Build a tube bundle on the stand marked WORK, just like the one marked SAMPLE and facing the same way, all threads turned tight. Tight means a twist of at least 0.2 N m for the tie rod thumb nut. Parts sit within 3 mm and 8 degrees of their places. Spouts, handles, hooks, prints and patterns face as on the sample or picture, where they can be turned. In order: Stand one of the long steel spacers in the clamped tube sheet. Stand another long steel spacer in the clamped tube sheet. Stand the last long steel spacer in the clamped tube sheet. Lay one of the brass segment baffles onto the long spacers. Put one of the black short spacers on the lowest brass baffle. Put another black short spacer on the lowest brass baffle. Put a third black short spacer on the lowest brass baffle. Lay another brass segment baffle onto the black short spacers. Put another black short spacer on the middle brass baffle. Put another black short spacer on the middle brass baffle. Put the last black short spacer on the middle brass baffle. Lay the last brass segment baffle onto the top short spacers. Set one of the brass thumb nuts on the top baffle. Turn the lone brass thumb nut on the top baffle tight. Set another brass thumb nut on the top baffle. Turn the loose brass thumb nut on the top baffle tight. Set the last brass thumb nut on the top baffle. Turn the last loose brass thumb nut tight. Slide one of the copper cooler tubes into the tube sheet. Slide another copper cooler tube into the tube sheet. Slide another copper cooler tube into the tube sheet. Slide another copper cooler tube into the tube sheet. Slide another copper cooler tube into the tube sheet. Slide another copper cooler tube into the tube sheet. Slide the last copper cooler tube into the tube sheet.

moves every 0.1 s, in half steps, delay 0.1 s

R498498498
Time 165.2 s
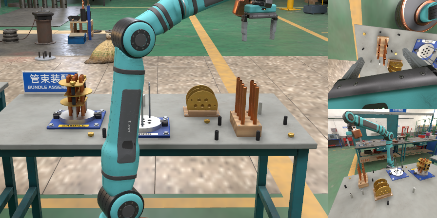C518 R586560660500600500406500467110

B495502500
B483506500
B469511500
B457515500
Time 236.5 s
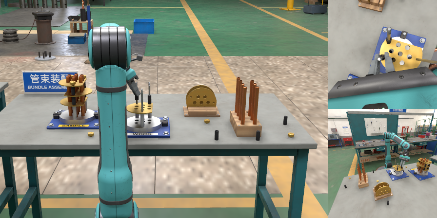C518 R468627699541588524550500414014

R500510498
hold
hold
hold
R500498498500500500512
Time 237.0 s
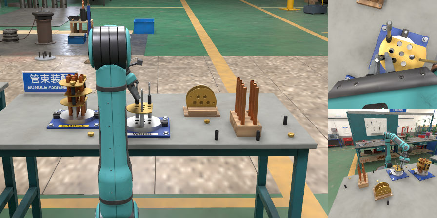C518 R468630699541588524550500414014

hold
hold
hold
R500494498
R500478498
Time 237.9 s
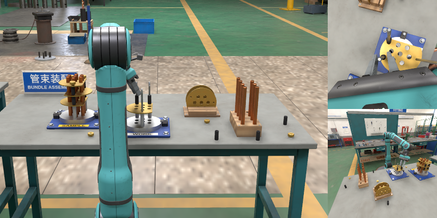C518 R468623699541588524550500414026

R510368490500500500510
R538388472
R566420451
R593464436
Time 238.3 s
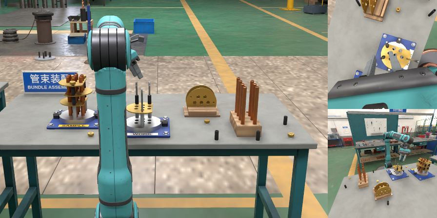C518 R471604697540588524551500414036

R608498430
R615524429
R617538430
R618546430
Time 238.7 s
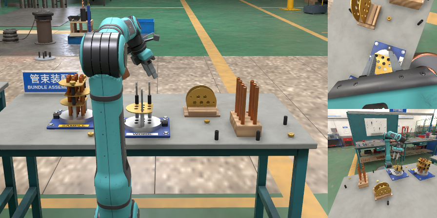C518 R486602688540588524551500414036

R618550432
R618552434
R617554436
R617558438
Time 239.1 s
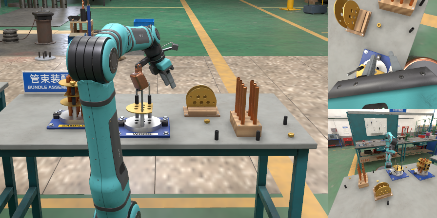C518 R506611677540588524551500414036

R619560438
R617562440
R616566442
R614570444
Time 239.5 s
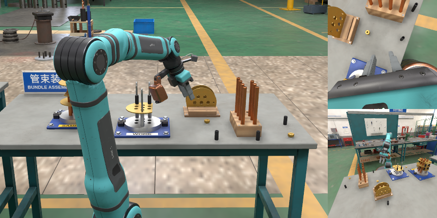C518 R525621667540588524551500414036

R612574445
R607578446
R596582451
R576576461
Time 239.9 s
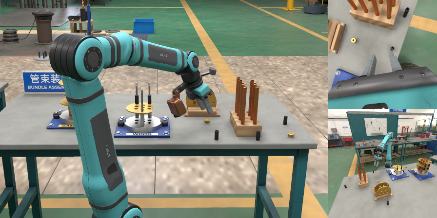C518 R540631660540588524551500414036

R552564473
R529540485
hold
hold
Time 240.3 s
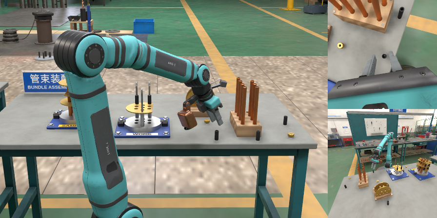C518 R551642655540588524551500414036

hold
hold
R498514498
R498532498
R498550498
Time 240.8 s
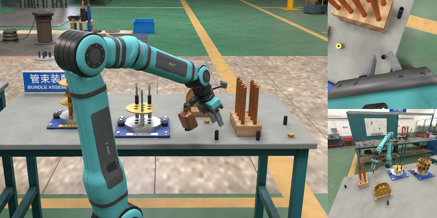C518 R551643655541588524551500414036

R498556498
R498550498
R498536498
hold
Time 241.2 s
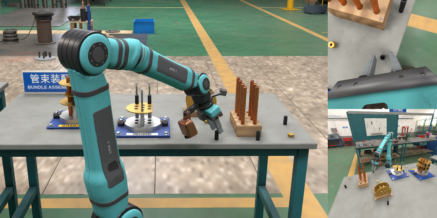C518 R551651655541588524551500414036

hold
R500500498
R500498498500500500464
hold
